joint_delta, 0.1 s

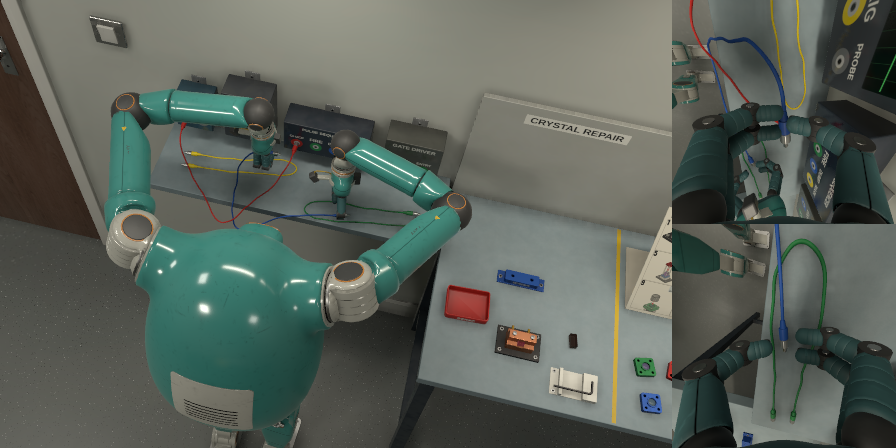R joints 79 55 -63 112 92 -96 59, 389 -147 34, -13 -2 -99, 96 24 -13, 22, tips 0 -20 130, 12 19 130, -12 19 131. L joints 96 46 -63 113 83 -96 -95, 437 58 138, 26 0 -97, 97 -1 26, 3, tips 0 11 129, 12 -9 130, -12 -9 130. Torso joints 477. Base. Camera -660 -280 1650, 52 7 -85, 22 -97 6

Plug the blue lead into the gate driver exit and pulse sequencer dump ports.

R494499497501493505500499t500500500i500500500m500500500 L500499500499500500500497t500478483i500519487m500520487 B500500500
